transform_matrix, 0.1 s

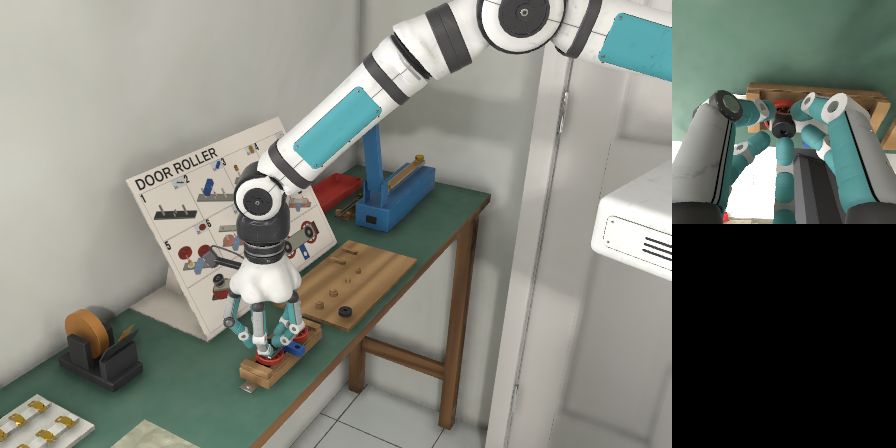R 528 466 52, 0 0 -100, -55 -84 0, 28, tips 0 -26 146, 23 -8 146, 17 17 146, -8 13 141, -24 -3 146. Camera -153 959 665, 65 -61 -44, -68 -73 1
matrix: 0.837 -0.546 0.001 0.528 -0.546 -0.837 0.002 0.466 0.000 -0.003 -1.000 0.052; gripper: 0.028; thumb: 0.000 -0.026 0.146; index: 0.023 -0.008 0.146; middle: 0.017 0.017 0.146; ring: -0.008 0.013 0.141; little: -0.024 -0.003 0.146

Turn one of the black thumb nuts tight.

matrix: 0.865 -0.502 0.008 0.527 -0.502 -0.865 0.005 0.465 0.004 -0.008 -1.000 0.055; gripper: 0.040; thumb: 0.000 -0.026 0.147; index: 0.026 -0.008 0.147; middle: 0.016 0.021 0.146; ring: -0.020 0.026 0.148; little: -0.025 -0.008 0.146
